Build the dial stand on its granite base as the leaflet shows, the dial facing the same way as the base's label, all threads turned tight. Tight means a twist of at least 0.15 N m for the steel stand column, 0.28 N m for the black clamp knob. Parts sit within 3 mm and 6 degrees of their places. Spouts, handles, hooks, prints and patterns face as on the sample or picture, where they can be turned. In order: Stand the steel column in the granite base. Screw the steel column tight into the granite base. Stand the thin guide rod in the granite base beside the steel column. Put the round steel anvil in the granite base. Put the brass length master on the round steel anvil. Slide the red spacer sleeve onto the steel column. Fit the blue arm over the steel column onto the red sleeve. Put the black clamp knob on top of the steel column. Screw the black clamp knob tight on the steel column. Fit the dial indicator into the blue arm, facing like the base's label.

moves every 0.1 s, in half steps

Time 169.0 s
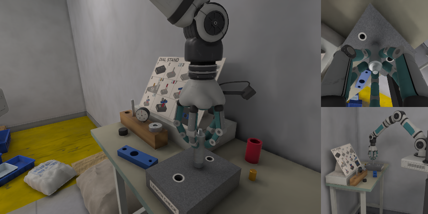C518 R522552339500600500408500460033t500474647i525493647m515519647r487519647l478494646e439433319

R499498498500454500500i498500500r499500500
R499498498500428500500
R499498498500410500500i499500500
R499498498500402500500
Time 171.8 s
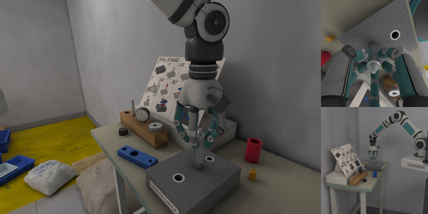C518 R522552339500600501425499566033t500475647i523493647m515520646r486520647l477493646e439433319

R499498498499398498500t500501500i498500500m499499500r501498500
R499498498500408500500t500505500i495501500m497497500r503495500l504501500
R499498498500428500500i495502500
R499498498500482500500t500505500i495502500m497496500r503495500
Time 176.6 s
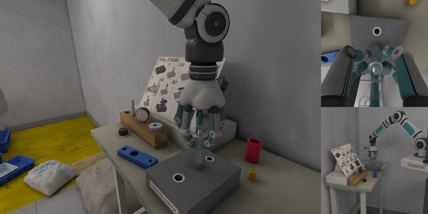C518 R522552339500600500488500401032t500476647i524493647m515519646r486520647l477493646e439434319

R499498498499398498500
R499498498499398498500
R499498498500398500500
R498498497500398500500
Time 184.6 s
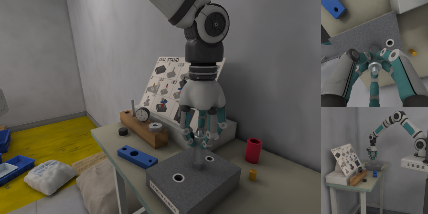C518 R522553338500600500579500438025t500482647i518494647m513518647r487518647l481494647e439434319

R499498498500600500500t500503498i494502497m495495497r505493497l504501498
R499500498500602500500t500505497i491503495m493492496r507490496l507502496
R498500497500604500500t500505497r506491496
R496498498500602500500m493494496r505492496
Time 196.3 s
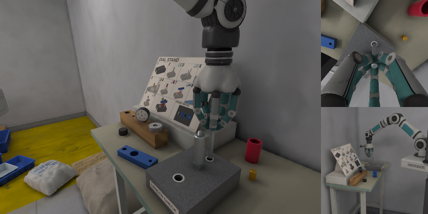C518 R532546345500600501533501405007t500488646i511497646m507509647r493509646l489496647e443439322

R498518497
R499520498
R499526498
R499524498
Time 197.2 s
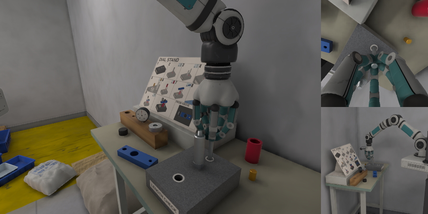C518 R533553345500600501533501405007t500488646i511497646m507509647r493509646l489496647e445442323

R498500497t500499500i499500500m500499500r500499500l501500500
Ri501500500m500501500r500501500l499500500
Rm500500499
Rt500500499i500500499m500501499r500501499l500500499
R496500498t500499499i501500499m501501499l499500499
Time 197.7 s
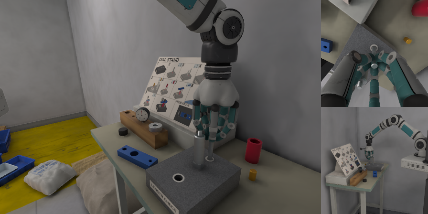C518 R533553345500600501533501405011t500486646i513496647m508511647r492511647l487496647e445442323

Rt500495499i505498499m503504499r497504499l495498499
Rt500493500i507498499m505506499r496506499l493498499
Rt500495501i506498500m503505500r496505500l495498500
R499496498t500498501i503499501m502503501r498503501
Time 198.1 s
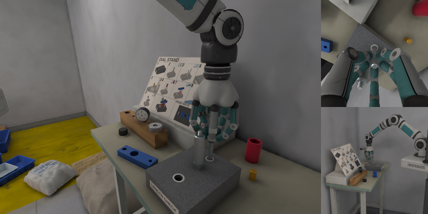C518 R532554345500600501533501405023t500480646i519494646m511516646r489516646l481494646e445442323

R499484498l500500501
R499466498t500498500i502499501m501502501r499502501l498499501
R497450500t500495500i505498500m503504500r497504500l495498500
R494442505500496497500t500492500i508497500m505507500r495507500l492497500
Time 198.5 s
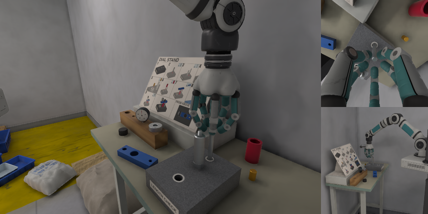C518 R532547345500600501533501405027t500478647i520493647m512517647r487517647l480493647e443439322

R483448515501488492500t500490500i510497500m506509500r494509500l490497500
R472460526503482488500t500489500i511497500m507509500r493509500l489497500
R461474538504476482500t500488500i512496500m507510500r493510500l488496500
R454484546505472476500t500488500i512496500m507510500r493510500l488496500
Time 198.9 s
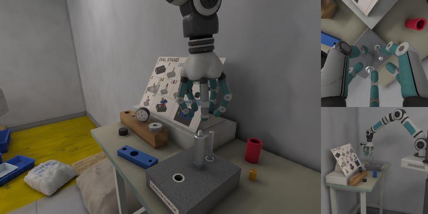C518 R526538353512599504547498412056t500463647i534489646m521529647r479529646l466489647e434430323

R448492551504468475500t500490500i510497500m506508500r494508500l490497500
R448498554503464478500
R445504560501458484500i503499500r498503500
R441510566496452491500
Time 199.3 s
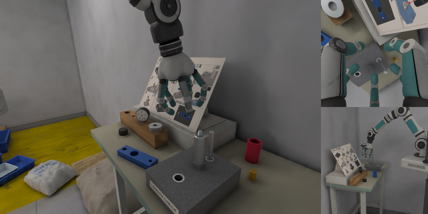C518 R515539366524596511570490430071t500456647i542487646m525535647r474535647l459487647e423422325

R440512567493450498500
R440514564490452503500
R447518559487458509500
R453522554486462518500
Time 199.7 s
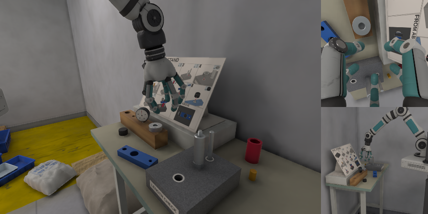C518 R503542379519598510589487456072t500456647i542487646m525535647r474536647l458487647e420422330

R458528548485466521500
R460532544485468521500
R468542534487474517500
R478550524492480513500
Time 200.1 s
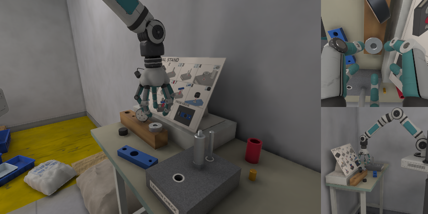C518 R494552389502600501598498481072t500456647i542487646m526535647r474536647l458487647e424428339

R488548511498488507500
R496538501
R498520497500500500500
hold
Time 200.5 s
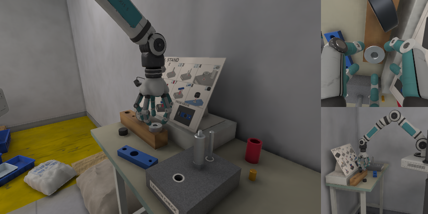C518 R493559390500600500599500484072t500456647i542487646m526535647r474536647l458487647e428433343

R499498498
hold
R499500498t500501500i499500500m499499500r500499500l501500500
R499516498t500505500i496501500m497496500r502496500l504501500
R499536498r503496500l505501500
R499540498t500505500i496501500m497496500r503496500l505502500
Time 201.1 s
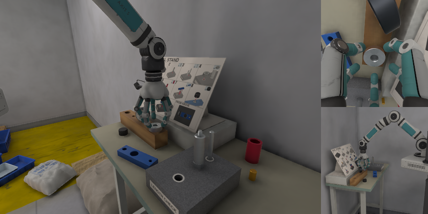C518 R493561390500600500599500484067t500458647i540487646m524533647r475534647l460487647e429435344

R499528498502500499500t500505500i496502500m497496500r503496500l505502500
R498514497t500505500i496502500m497496500r503496500l505502500
Rt500505500i496501500m497496500r503496500l505501500
Rt500505500i496501500m497496500r503496500l505501500
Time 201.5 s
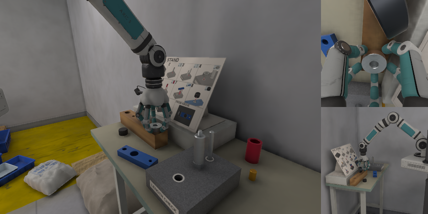C518 R493567390500600500599500484056t500464647i535489646m521529647r479529647l466489647e431437345

Rt500505500i496501500m497496500r503496500l505501500
Rt500505500i496501500m497496500r503496500l505502500
Rt500500499i496501500m499498500r501500500l500500499
Rt500500499i496501500m500500499l500500499
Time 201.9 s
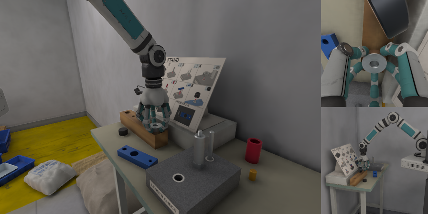C518 R493567390500600500599500484049t500468647i530490647m519526647r481527647l469490647e431437345

Ri495502500r500500499
Rt500507498i494502498m495493497r505493497l509503497
Rt500513496i487505494m489485493r510485493l518506493
Rt500518493i479507489m485479489r515479489l525508489
R499478498
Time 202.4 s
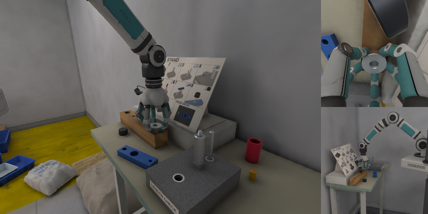C518 R493567390500600500599500484045t500470646i528490646m518524646r482525646l470490646e431437345

R499454496i480507489m486481489
R503434483504504495500
R505426466506506491500
R508432444511510484500
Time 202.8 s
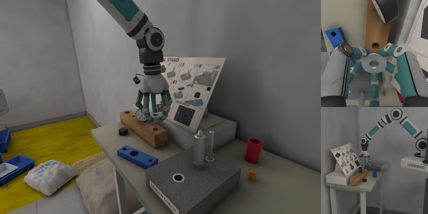C518 R494553386505600503598496481044t500470646i528490646m517524646r482525646l470490647e425429339

R514448425515514477500
R517462408515518474500
R520470399513520478500
R524476385506524488500
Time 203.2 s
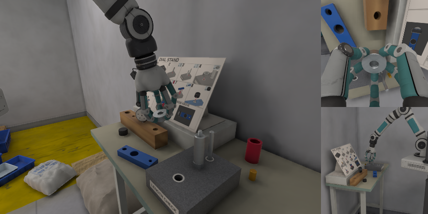C518 R499546365523597512592482466044t500470646i528490646m517524646r482525646l470490647e417418326

R529480377500526497500
R528486383494526509500
R526492394491524522500
R526504404491522529500i481508490r513480489
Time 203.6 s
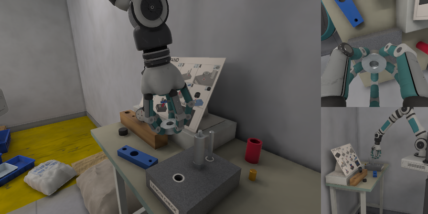C518 R505544341515599505586489450044t500470646i528490646m517524646r482525646l470490647e418418318

R523516411493518530500
R516536434494514522500
R509554458495510514500
R502558479
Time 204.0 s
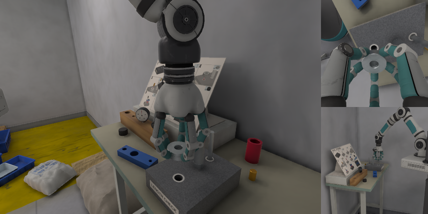C518 R509554328500600500581500442044t500470646i528491646m517524646r482525646l470490647e430425315

R500550493
R497530500500500500500
hold
R499498498
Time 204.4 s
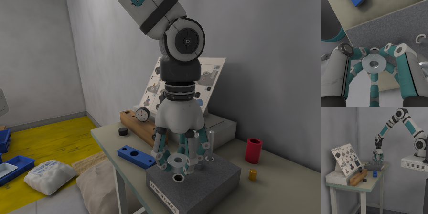C518 R509560328500600500581500442044t500470646i528491646m517524646r482525646l470490647e434428315

Rl523509488
hold
R500512500
R501530502
R501530502
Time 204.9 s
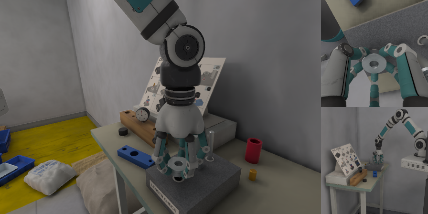C518 R509563328500600500581500442044t500470646i528491646m517524646r482525646l470490647e436430315

R497520500
R496514498
R499516498
R499512498
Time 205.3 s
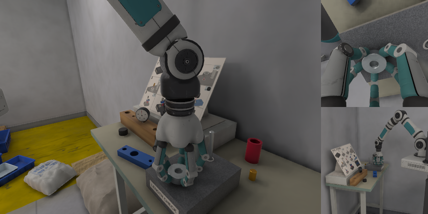C518 R509568328500600500581500442044t500470646i528491646m517524646r482525646l470490647e439433316

R499502498
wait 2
R499500498t500509496i488505494m491489494r508487494l515505494
Rt500502499i498501499m498498499r501498499l503501499
Rt500499500i501500500m500501500r500501500l499500500
hold
Rt500499500m501500500r500501500
R499500498500502500500i501500500m501500500l500500499
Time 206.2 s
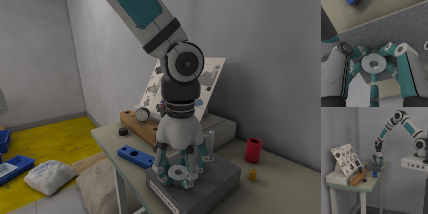C518 R509569328500600500581500442048t500468646i530490646m518526647r481527647l468490647e439433316

Rt500496500i504499500m502503500r498503500l497499500
Rt500493500i508498500m505506500r496505500l494498500
Ri506498500m504505500l494498500
Rt500497500r498502500l497499500
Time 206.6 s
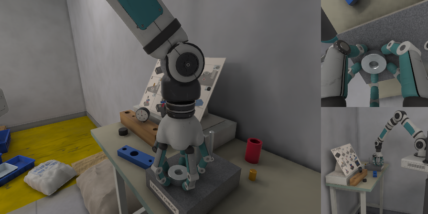C518 R509569328500600500581500441060t500462647i535488646m522530647r478531647l464488647e439433316

R497498500
Rl501500500
hold
hold
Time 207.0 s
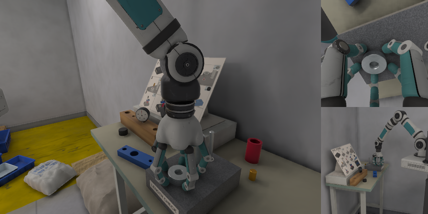C518 R509569328500600500581500441062t500461647i537488646m523531647r477532647l463488647e439433316

R499472498
R499442498t500502500i499501500m499498500r501498500l502501500
R496408498t500505500i496502500m497495500r503495500l505502500
R498386497t500508500i492503500m495493500r505493500l508503500
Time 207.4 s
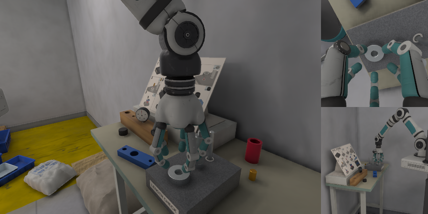C518 R509554328500600500581500441055t500464647i535489646m521529647r479529647l466489647e433427315

R499378498t500510500i490503500m493491500r507491500l510503500
R500388500t500505500i496501500m496496500r504495500l505502500
R506418501t500505500i495501500m497496500r503496500l505502500
R518452501502498499500t500502499i497501499m498497498r502497498l503501499
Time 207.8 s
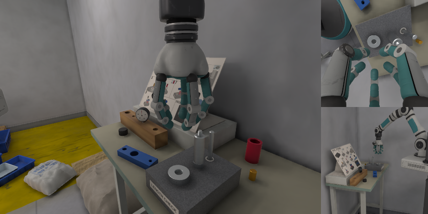C518 R510533329500600500581500441039t500472647i527491647m516523647r484522647l473492647e423420313

R542484506501496492500t500507497i490503496m494491495r507491495l510503496
R564506512503496483500t500501500i498501500m499499500r501499500l501500500
R577518517504494475500t500503499i496501499m498497499r503497499l505501498
R583524515505492469500t500506497i491503496m495493496r505493496l510503495
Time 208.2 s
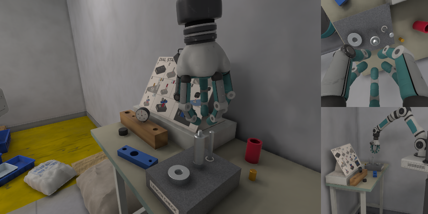C518 R525535332514599503583490445030t500476645i522493645m513518645r487518645l479493645e427423314

R592528517504492472500t500499501i502499501m502502501r498503501l497499501
R600536521502490479500i504499502
R605552522499488486500t500495503
R601564520498488497500m502503502
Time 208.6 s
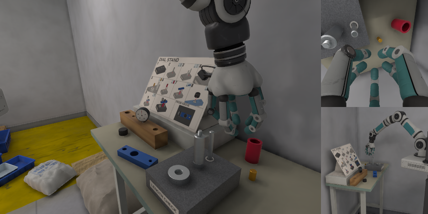C518 R548545337526596505585480451034t500475646i524492646m515520646r485521646l476492646e440434317

R576564516497490510500r499501501l499500501
R550558510496494518500
R535554507495494521500
R525552504496496518500
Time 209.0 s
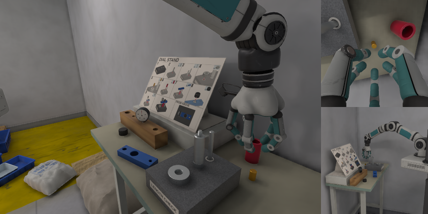C518 R559558340512599503589491456036t500474647i524492646m515521647r485521647l475492647e455458320

R517550503496496518500
R511548502497496517500
R506548501498498511500
R502542499499498506500
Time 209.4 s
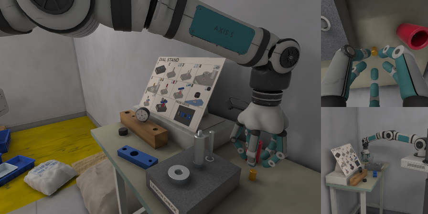C518 R561569340501600500591499458036t500474647i524492646m515521647r485521647l475492647e462481321

R499522498
R499504498500500500500
hold
hold
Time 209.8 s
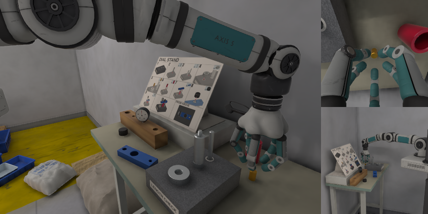C518 R561571340500600500591500459036t500474647i524492646m515521647r485521647l475492647e463486321

R498520497t500502500i499500500m498498500r501498500l502501500
R498542497t500505500i496501500m497496500r503496500l505502500
R498542497t500505500m497496500r503496500
R499526498t500505500i496501500m497496500r503495500l505501500
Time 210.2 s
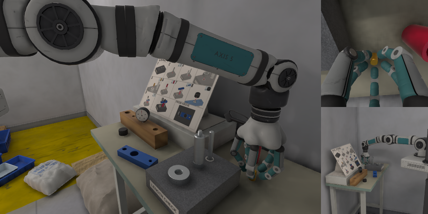C518 R561578340500600500591500459027t500479647i521493646m513518647r487518647l479494647e463492321

R496512498t500505500i496501500m497495500r503495500l505501500
Rt500505500i496501500m497495500r503495500l505501500
Rt500505500i496502501m496495500r504495500l505502500
Rt500505500i496502500m496495500r504495500l506502500
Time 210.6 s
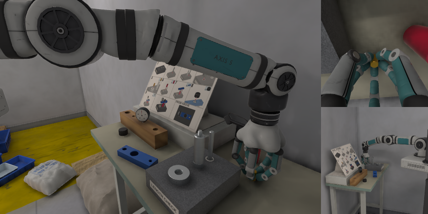C518 R561579340500600500591500459016t500484647i517494647m509513647r490513647l484495647e463493321

Rt500505500i495502500m496495500r504495500l506502500
Rt500500499i494502499m499499499r501499499l501501499
Rt500500499
Rt500505498i497501498m495494497r504494497l507502497
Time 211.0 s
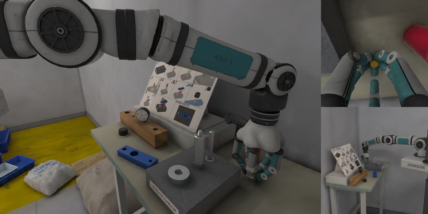C518 R561579340500600500591500459015t500484647i514496647m509512648r491513648l485495647e463493321

Rt500510496i493502495m492489494r508489494l513504494
Rt500511496i490503494m491488493r510487493l515505493
R496494498t500510495m491488492r509488492
R496472498i490503494
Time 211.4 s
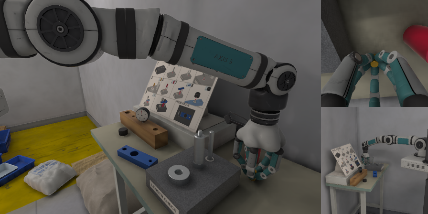C518 R561579340500600500591500459012t500486648i514496646m509511648r492511648l487496648e463492321

R497448500
R493442498501500494500i489504494m490488492r508487492l514504492
R488448497502500489500
R486450495502500486500t500511494i489504493m489488491r508486491l515504491
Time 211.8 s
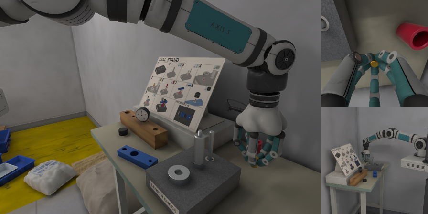C518 R560568340505600501591496459012t500486648i513496646m509511648r492511648l487496648e461476321

R488452497502500486500i488504493m489487491r509486491l516505491
R481450494503500483500
R471444494505500479500r509486490
R461440491503500478500t500512493i487504492m489486490r510485490l517505490
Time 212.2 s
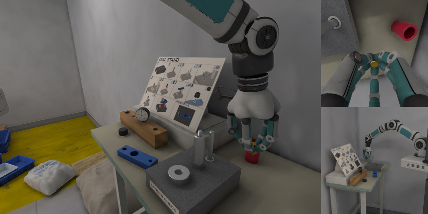C518 R557558339518598503590485458011t500486647i513496646m508511648r492511648l487495648e453454320

R442438486503500483500m488486489r510485489
R421434481503500490500
R403436477502502499500
R389448475498502511500t500513493i486505492m488486489r510484489l518506489
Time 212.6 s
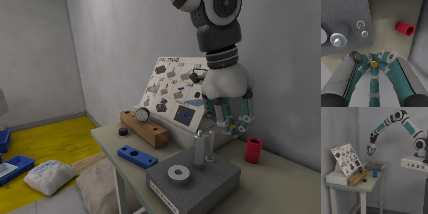C518 R541544335527596505588478457011t500486647i513496646m508510648r492511648l487495648e437432316

R392460475497502522500
R403470477495500531500
R412476478494500532500
R416482480494502529500
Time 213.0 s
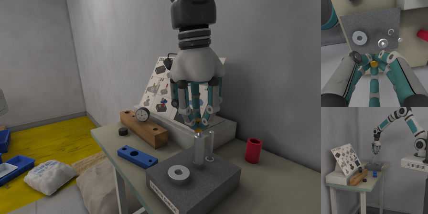C518 R517536330507600501590494457011t500486647i513496646m508510648r492511648l487495648e427422314

R433498483497502520500
R456518488
R478550494499500506500
R493582498
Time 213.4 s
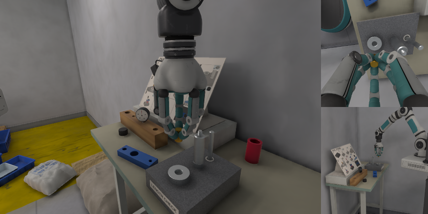C518 R508543328500600500590500457011t500486647i513496646m508510648r492511648l487495648e425421314

R499586498
R499564498
R496534498
R496512498
